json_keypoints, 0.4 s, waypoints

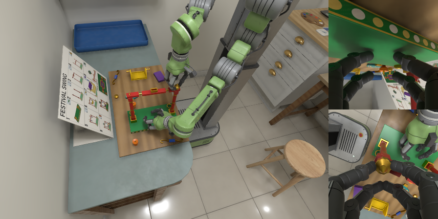R 361 215 259, 0 0 -100, 90 45 0, 17, tips 18 -16 146, 18 17 146, -18 4 145, -18 -5 145. L 474 249 57, 38 -64 -67, 86 50 0, 28, tips 18 22 146, 18 -22 145, -18 -23 146, -18 23 146. Base. Camera 579 673 813, -21 -51 -84, -96 27 8
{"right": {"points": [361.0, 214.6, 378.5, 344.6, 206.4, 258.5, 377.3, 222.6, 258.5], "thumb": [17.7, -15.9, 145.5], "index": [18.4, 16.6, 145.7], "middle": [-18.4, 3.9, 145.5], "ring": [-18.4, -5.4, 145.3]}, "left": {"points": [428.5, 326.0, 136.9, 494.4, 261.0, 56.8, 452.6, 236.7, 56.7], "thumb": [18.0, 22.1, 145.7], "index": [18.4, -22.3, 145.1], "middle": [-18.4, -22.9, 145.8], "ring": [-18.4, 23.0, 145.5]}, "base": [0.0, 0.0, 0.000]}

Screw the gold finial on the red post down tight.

{"right": {"points": [362.8, 215.4, 375.9, 348.8, 207.4, 256.0, 376.6, 223.1, 255.9], "thumb": [18.2, -17.1, 145.6], "index": [18.4, 17.5, 145.7], "middle": [-18.4, 5.0, 145.5], "ring": [-18.4, -6.5, 145.3]}, "left": {"points": [427.5, 325.2, 131.0, 495.8, 261.6, 50.8, 448.8, 234.5, 50.7], "thumb": [18.1, 24.8, 146.7], "index": [18.4, -25.3, 146.0], "middle": [-18.4, -24.3, 146.4], "ring": [-18.4, 24.6, 146.5]}, "base": [0.0, -0.1, 0.000]}
